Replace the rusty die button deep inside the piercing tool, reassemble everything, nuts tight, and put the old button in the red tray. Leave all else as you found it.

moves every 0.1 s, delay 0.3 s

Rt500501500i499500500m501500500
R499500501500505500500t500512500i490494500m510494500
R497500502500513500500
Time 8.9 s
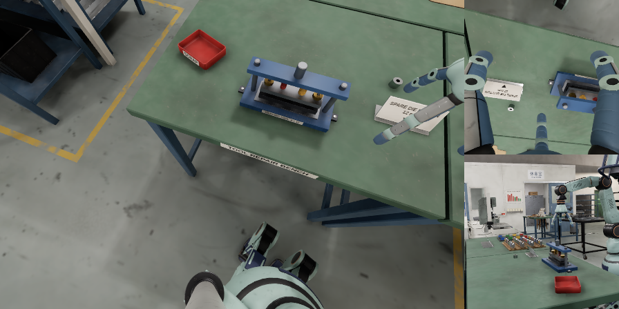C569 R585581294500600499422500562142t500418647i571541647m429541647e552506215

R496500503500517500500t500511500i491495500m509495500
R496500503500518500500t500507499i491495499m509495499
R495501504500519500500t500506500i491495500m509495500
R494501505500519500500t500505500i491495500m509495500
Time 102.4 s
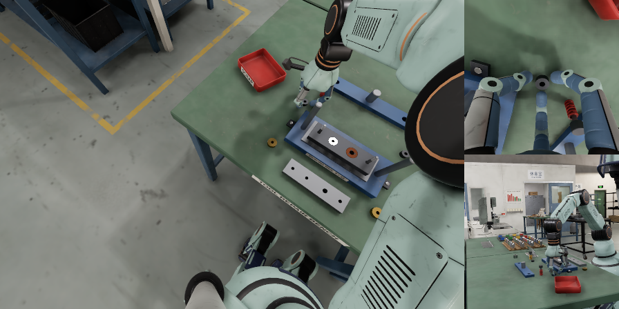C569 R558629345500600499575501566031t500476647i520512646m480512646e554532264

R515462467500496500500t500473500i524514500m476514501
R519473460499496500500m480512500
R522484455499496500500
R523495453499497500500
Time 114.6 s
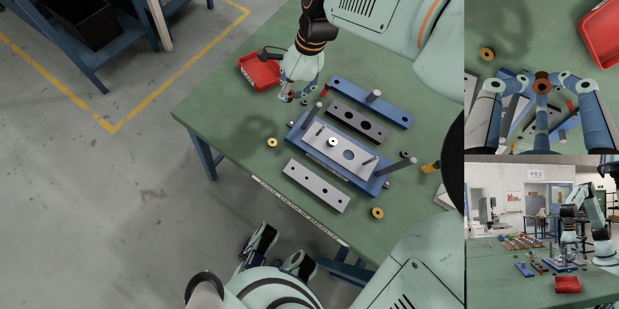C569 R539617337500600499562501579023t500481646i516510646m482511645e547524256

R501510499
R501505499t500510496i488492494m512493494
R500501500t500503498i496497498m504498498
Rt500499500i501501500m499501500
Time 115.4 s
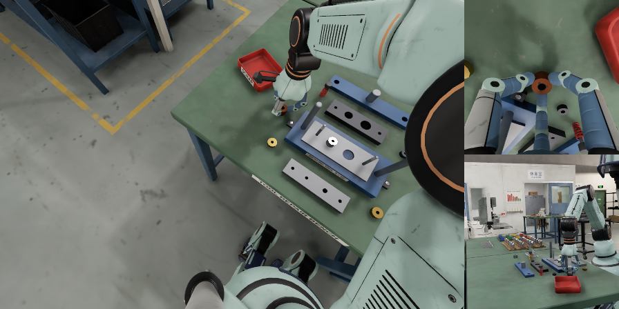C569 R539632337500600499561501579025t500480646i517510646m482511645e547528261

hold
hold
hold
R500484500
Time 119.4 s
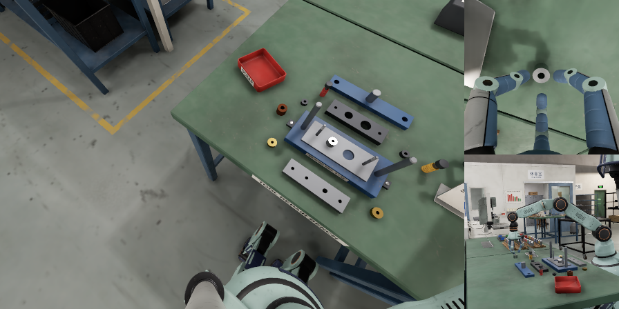C569 R669626293499600499561501579040t500472646i524514646m476514646e600543245

R499508500
R498515500
R498515500
R499509500
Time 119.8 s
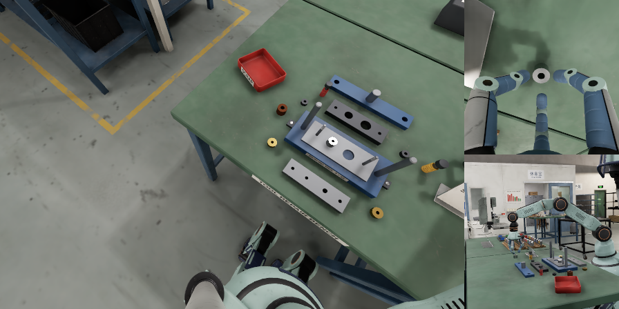C569 R669626293500600499561501579040t500472646i524514646m476514646e600543245

R500504500
hold
R500500500
Rt500504500i497498500m504497500
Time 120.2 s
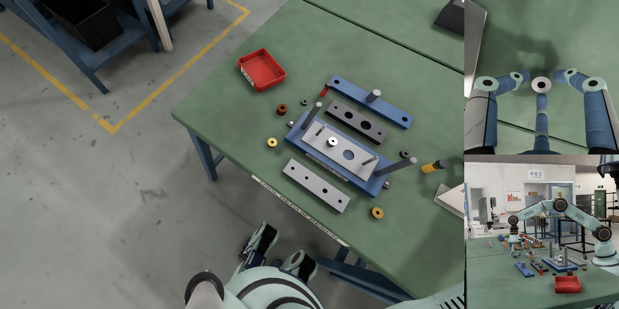C569 R669632293500600499561501579040t500472646i524514646m476514646e600544245

hold
Rt500504500
Rt500504500i497498500m504498500
Rt500504500i497498500m504498500
Rt500504500i497498500m504498500
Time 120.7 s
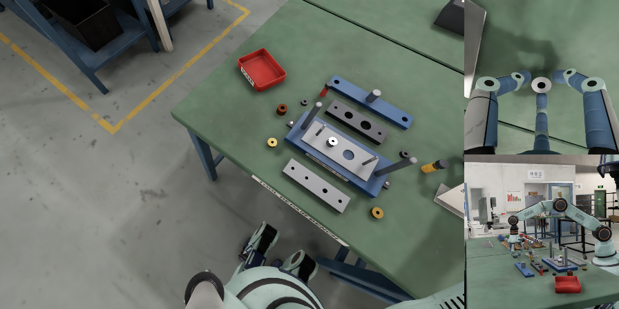C569 R669632293500600499561501579035t500475646i522513646m478513646e600544245

Rt500501500i497498500
Rt500503499i497498499m504497498
Rt500506497i492496496m509495495
Rt500509495i489494494m512493493
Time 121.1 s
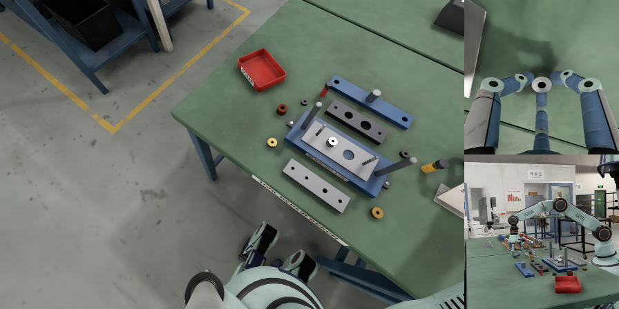C569 R669632293500600499561501579027t500479646i519511646m482511647e600544245

Rt500509496m511493494
R500498500t500508497
R500495500m510494495
R500492500
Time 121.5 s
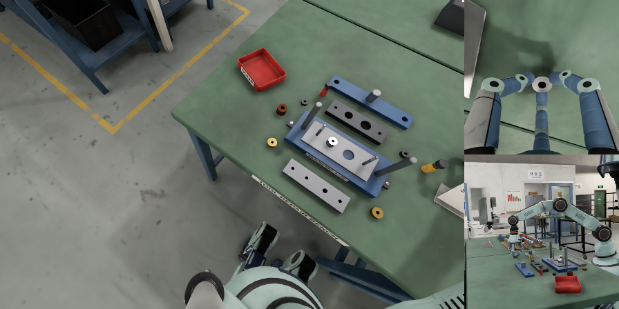C569 R669632293500600499561501579024t500480646i518510646m483510646e600544245

R500490500
R500493500
Rt500509496i489493494m512494494
Rt500511495i487492493m514493493
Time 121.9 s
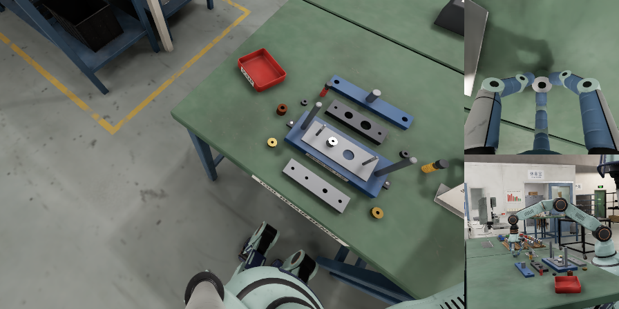C569 R669629293500600499561501579024t500480646i518510645m483509646e600543245

Rt500512494i485491492m516492492
R499497500
R497483500
R493468500
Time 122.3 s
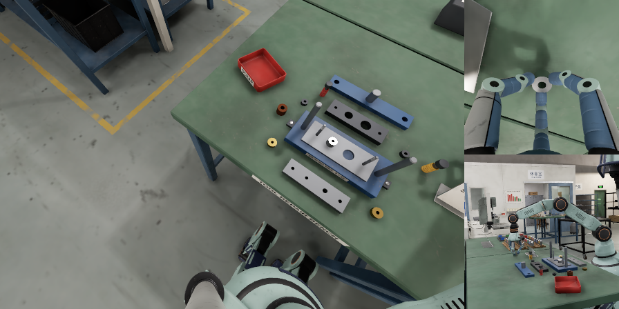C569 R669628293500600499561501579023t500480646i517510645m483509646e600543245

R482460501
R470459502
R459466502
R452475502
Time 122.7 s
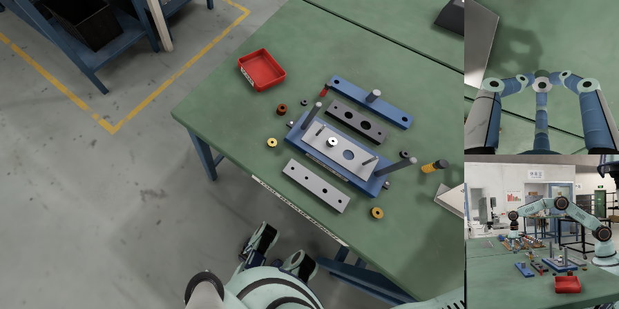C569 R667621293500600499561501579023t500481645i518510645m484509645e598540244

R448483503
R446489504
R447495504
R445498504
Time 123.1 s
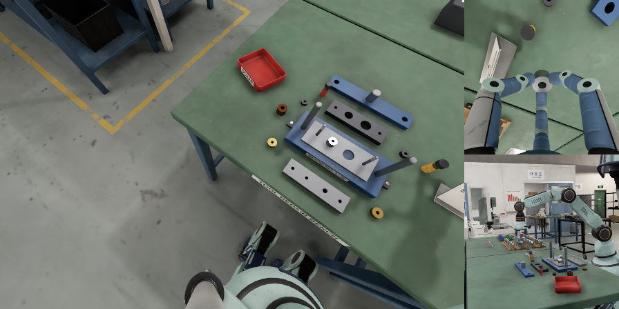C569 R651606294500600499561501579023t500481645i517510645m484509645e585527240

R445499503
R445500503
R446501504
R447502504
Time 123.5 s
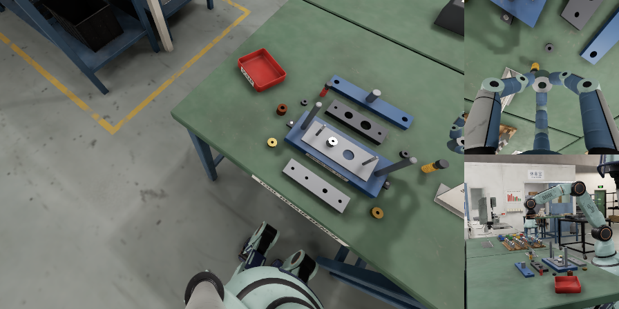C569 R627603295500600499561500579023t500481645i517510645m484509645e570517234

R447507503
R449514503
R455526503
R466535503
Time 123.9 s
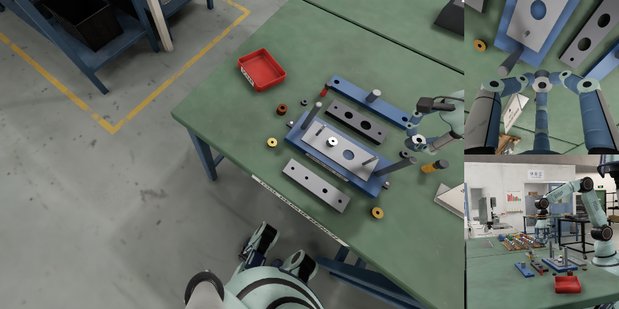C569 R600604297501600499561501579023t500481645i517510645m484509645e558510226

R479538502
R492533501
R498520500
R500506500
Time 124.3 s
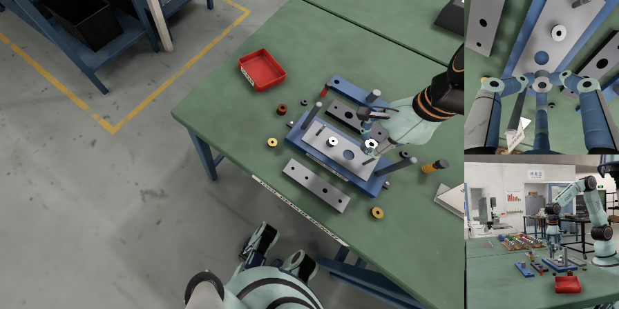C569 R584615298501600499561501579023t500481645i517510645m484509645e557510227

hold
hold
R501501499
hold
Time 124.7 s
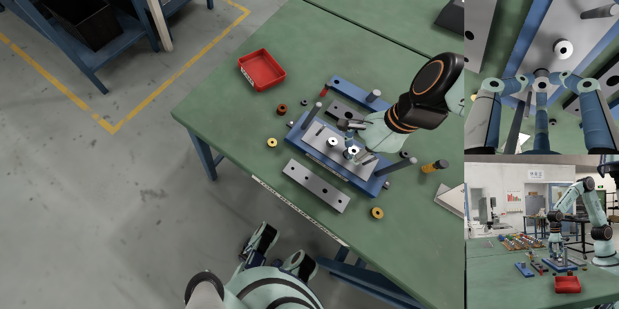C569 R581624298500600499561501579023t500481645i517510645m484509645e558512231

R501502500
R501502501
R500501501
R498500501
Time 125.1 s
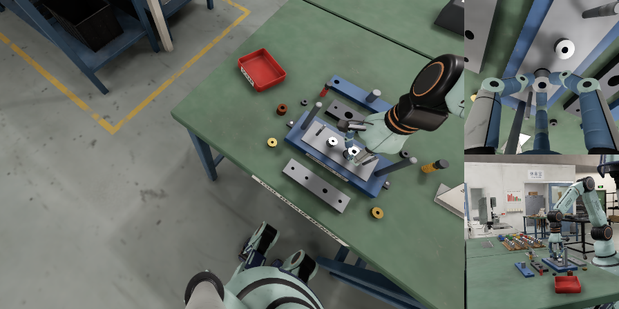C569 R582624298500600499561501579023t500481645i517510645m484509645e558512231

R498500499
R499501498
R501501498
R502500499
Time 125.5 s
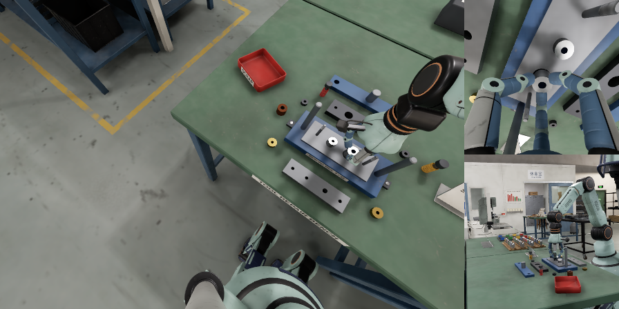C569 R581625298500600499561501579023t500481645i517510645m484509645e558512231

R502500500
R502500501
R500500502
R499501501
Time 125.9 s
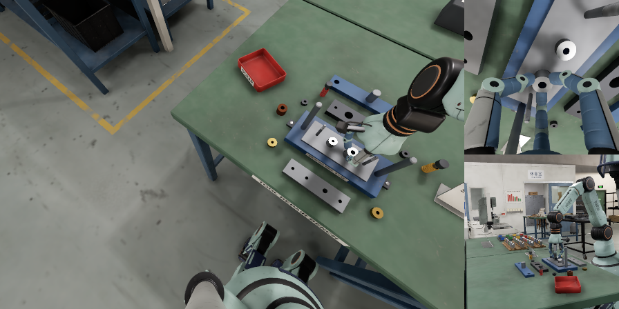C569 R582625298500600499561501579023t500481645i518510645m484509645e558512231

R499501500
R500502499
hold
hold
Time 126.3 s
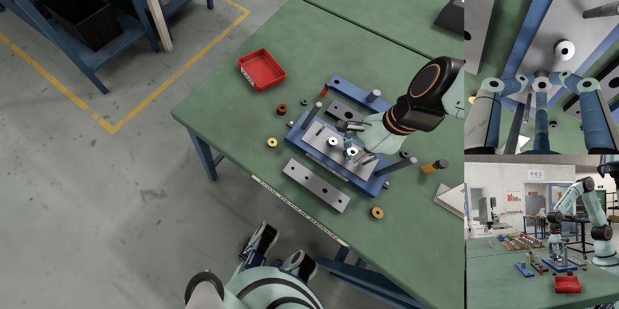C569 R582626298500600499561501579023t500480645i518510645m484509645e558512232

hold
R501501500
R501502500t500509496i488493494m511494494
R500502500t500503499i496498498m504498498
Rt500499500i501501500m499501500
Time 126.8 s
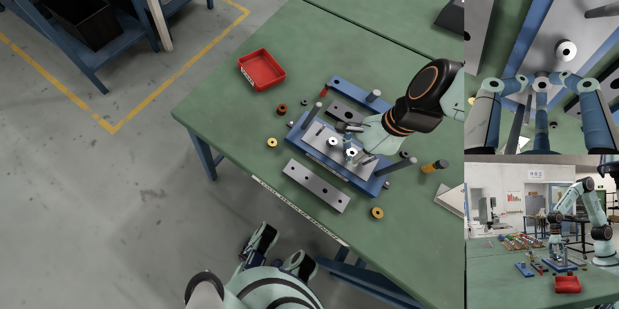C569 R582626298500600499561501579023t500481645i518510645m484509645e558512232

Rt500497500i503502500m497502500
Rt500495500i504502500m496502500
hold
Rm496502500
Rt500498501i502501501m497502501
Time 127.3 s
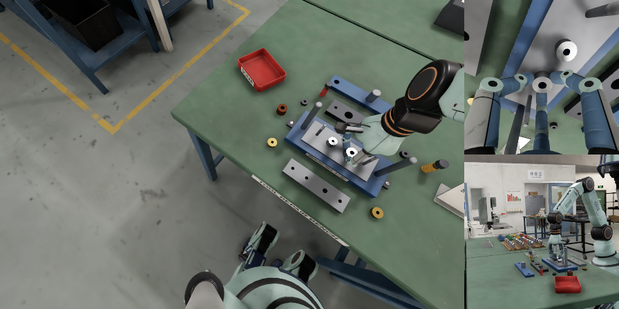C569 R582627298500600499561501579028t500478645i520511645m482510646e558512232

R501498501t500493501i506504501m493505501
R503488506t500481501i516510501m483510501
R506479512t500475500i521513500m478513500
R512481524t500480500i518510500m482510500
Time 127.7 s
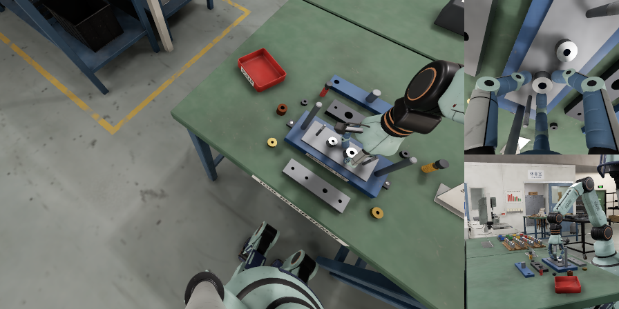C569 R582627298500600499561501579036t500474646i523513646m478513646e558512232

R518488537
R521495543
R521500543
R520506541501501500500
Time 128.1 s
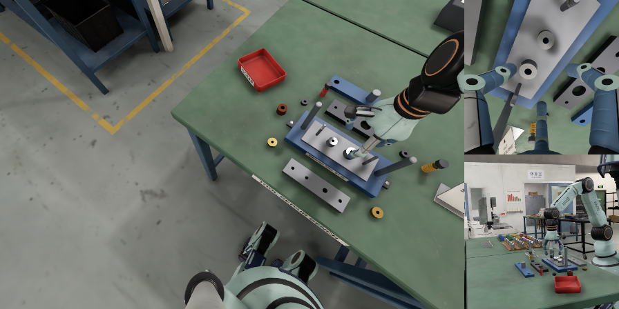C569 R586620306500600499561501579083t500450647i542524646m458525647e559513234

R519511538
R513518527
R507522515
R503515506
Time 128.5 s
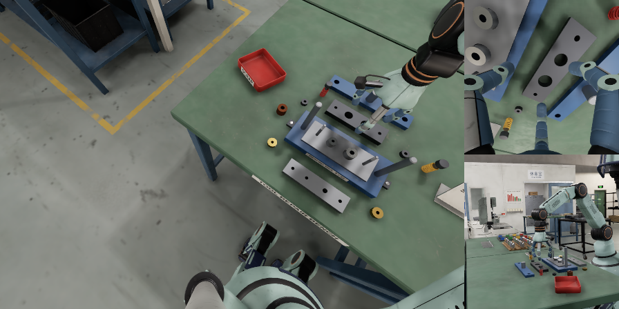C569 R595621324499600499562502578087t500448647i545525646m455526647e565522248

hold
hold
hold
R499509500
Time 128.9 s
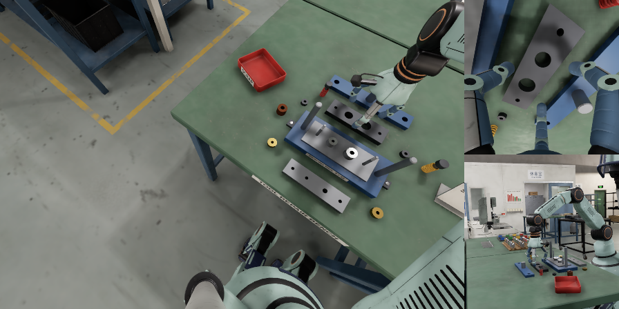C569 R597627330500600499562501578087t500448647i545525646m455526647e568530256

R499517500t500506500i494497500m505497500
R499516500t500512500i489494500m510494500
R500510500t500512500m510494500
R500506500499500501500t500499500i489494500m510494500
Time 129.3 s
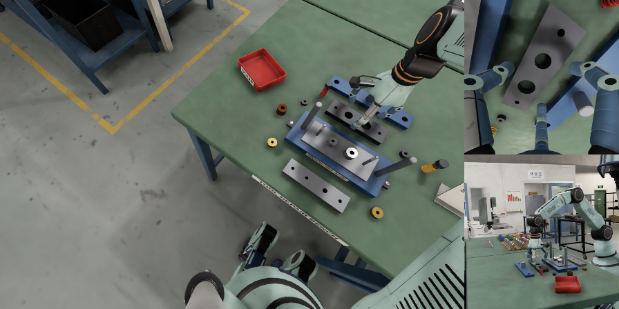C569 R597630330500600499562501578087t500448647i545525646m455526647e568530257

R501503501498500501500t500507499i494495499m506496499
R501503501497500502500t500521495i480486493m520487493
R500503500495500504500t500535489i469479484m531480484
R501504500494500505500t500537488i468477483m532478483
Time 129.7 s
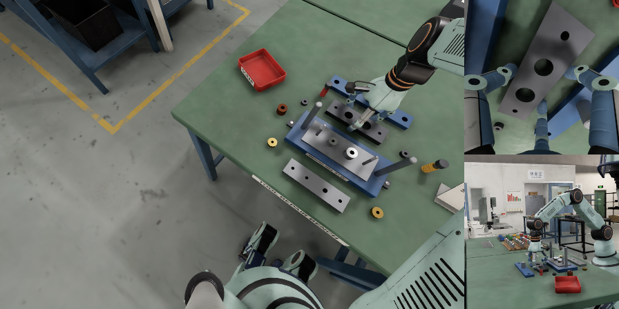C569 R597634330499600498562502578070t500452647i535522647m465521647e569532258

R501504501494500505500t500541485i474475484m526476485
R501503500496500504500t500539486i485474489m515475489
R501503500497500502500i491474491m508474492
R500502500499500500500t500540486i492473491m507474492
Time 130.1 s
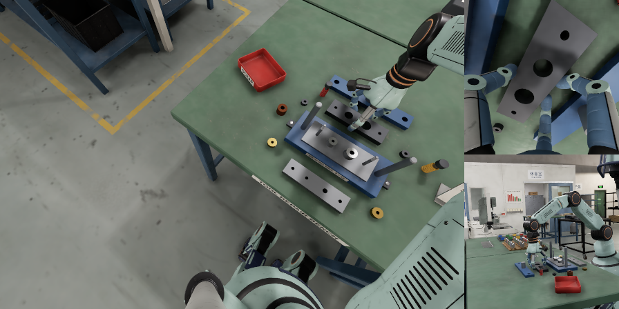C569 R597635330493599491562512578048t500454646i516520641m484520641e571536262

R500501500501500499500i493473492m506473492
R499497499504500497500i494472492m505473492
R499492499504500497500i496472492m504472493
R500487500502500498500m503472492
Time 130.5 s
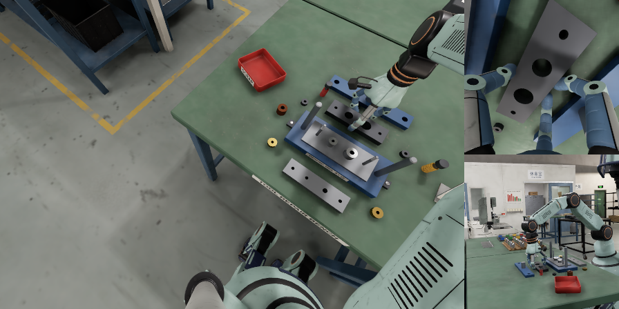C569 R597635330492599489562514577047t500453646i515519641m485519641e572538263

R500484501501500499500i498471491m502471492
R500488500i499470491m500471491
Rt500541485i500470491m499470491
R500493500i501470491m499470491
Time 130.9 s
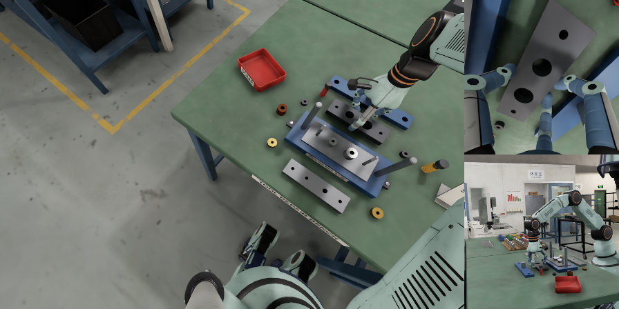C569 R597632330496600494562508578047t500453647i514519642m486518643e570534260

hold
hold
R499484498
R497470495499500501500
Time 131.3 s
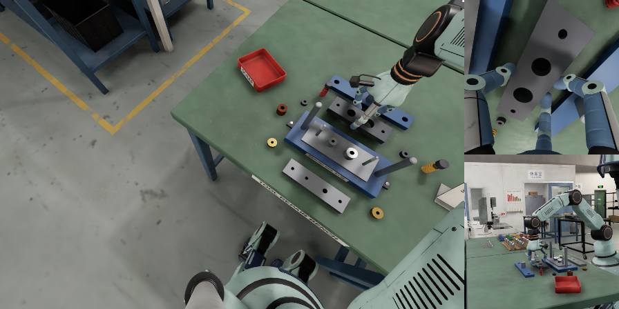C569 R597630330496600494562507578047t500452647i515518643m485517643e570533259

R491463488
R484464480
R478470473499499500500
R475477469
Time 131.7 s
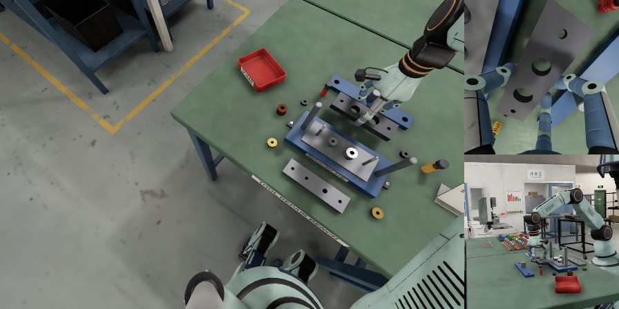C569 R596623329495600494562508578047t500452647i515518643m485517643e569531257

R473485466
R474491466498500501500
R478497472
R484500480
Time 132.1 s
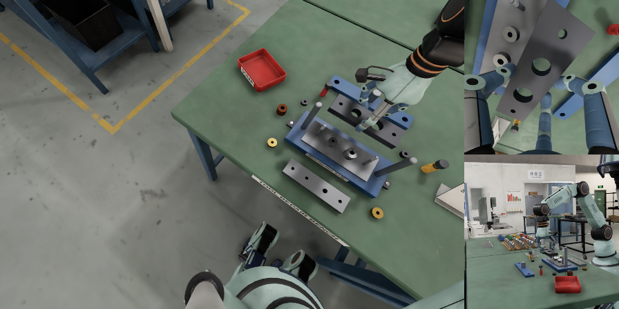C569 R587612317496600494562508578047t500452647i515517643m485517643e563520245

R491500489
Ri501471492m499471492
R500497500
hold
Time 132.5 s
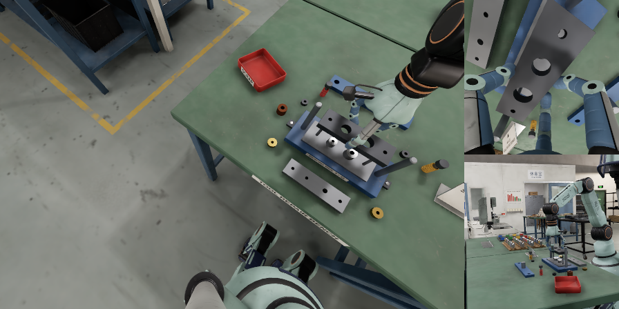C569 R578612306496600492561509578047t500452647i515517643m485517643e558513235

hold
R501499500
R501502501499500500500
R500503501
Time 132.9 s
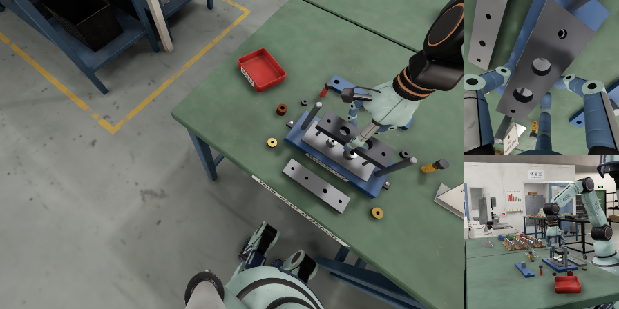C569 R578612306495600492561509578047t500452647i515517643m485517643e558513234

R500502500
R500500499
R500499500
hold
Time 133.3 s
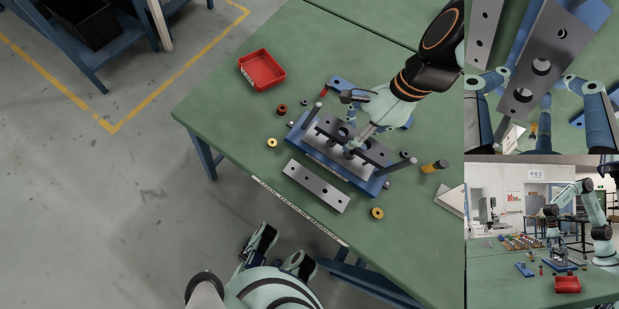C569 R578615306496600492561509578047t500452647i516517643m485517643e558514236

R500498500
hold
hold
R500503500
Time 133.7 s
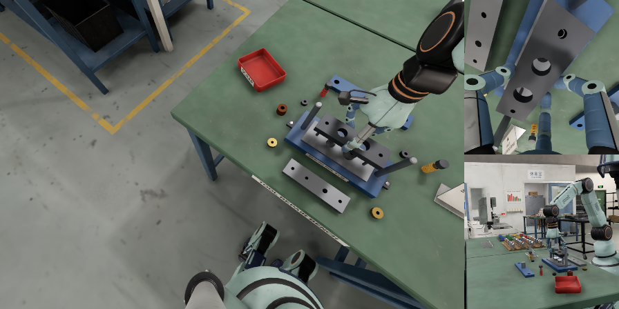C569 R578615306496600492562509578047t500452647i516517643m485517643e558514236

R500510500t500542484i501471492m498471492
R500513500
R500513500
R501509500
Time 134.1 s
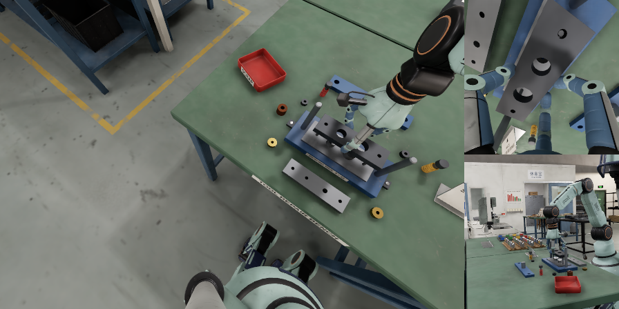C569 R578617306496600492562509578047t500452647i516517643m485517643e559514237

R501504501
R500500501
R498498501
R498497499
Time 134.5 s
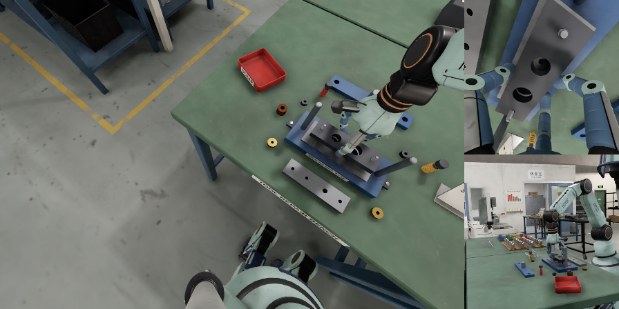C569 R578623306496600491561509578047t500451646i516516643m484516643e559516239

R498497497
R500497497i502472493m498473493
R502497498
R502498500
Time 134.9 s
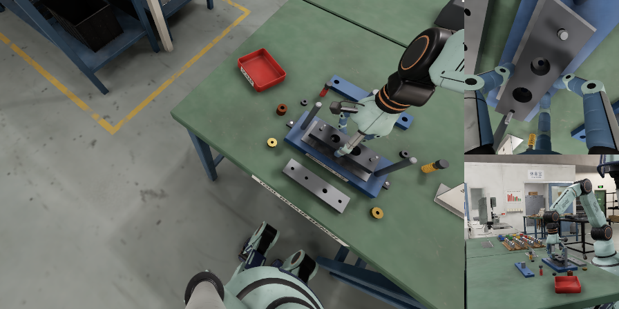C569 R578624306496600492561509578047t500451646i516516643m484516643e559516239

R501497502
R500497502
R498497501
R498497500
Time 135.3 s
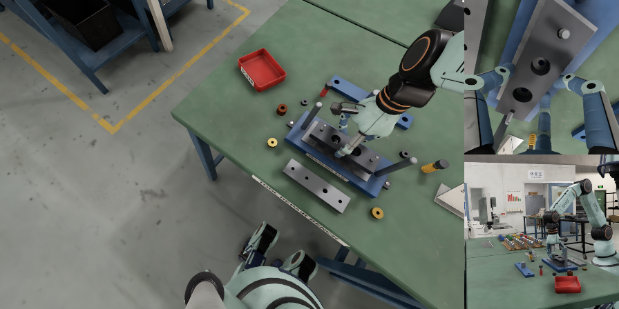C569 R578624306496600492562509578047t500451646i516516643m484516643e560516240

R498497498
R500497497
R502497498
R501497499
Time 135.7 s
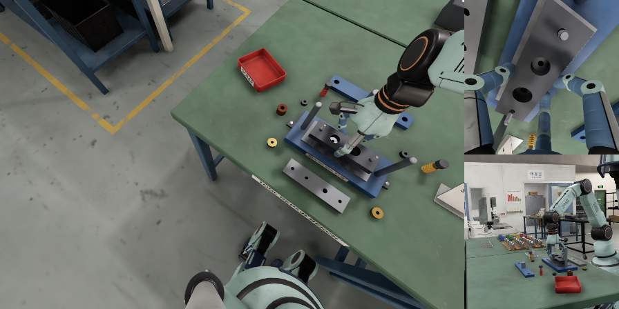C569 R578624306496600492561509578047t500451646i516516644m484516643e559516240

R500498501
hold
hold
hold
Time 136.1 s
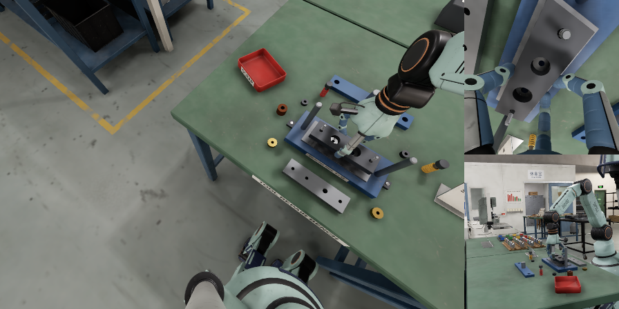C569 R578624306496600492562509578047t500451646i516516644m484516643e560516239

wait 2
R500501500500500500500
R500505500501500500500
R500505500501500500500
R500505499501500500500t500534491i500479495m500480495
R500502499501500499500t500512499i499496499m501496499
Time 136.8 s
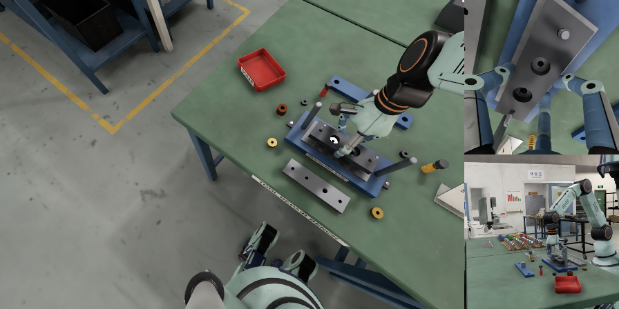C569 R578625306496600492561509578047t500451646i516516644m484516644e560516240

R500500499501500499500t500499500i501501500m499501500
R500499500503500498500t500497500i503501500m497501500
R500498500505500496500t500495500i505501500m495501500
R499498499505500496500t500489500i525510502m475510502
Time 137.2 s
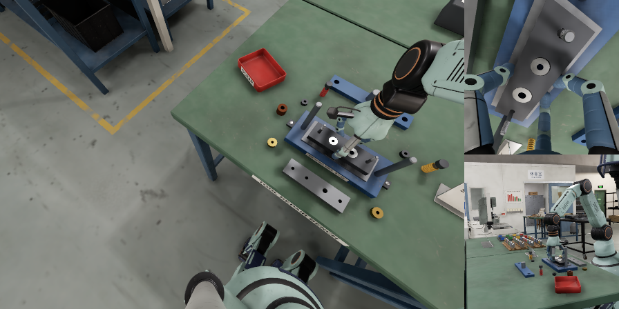C569 R578628306497600494562506579047t500451646i516517644m484516643e560516240

R498498498505500496500t500493500i523508502m476508502
R499498499t500494500i524508502m476508502
R500499500501500499500t500502500i512503501m488503501
Rt500505501i506501501
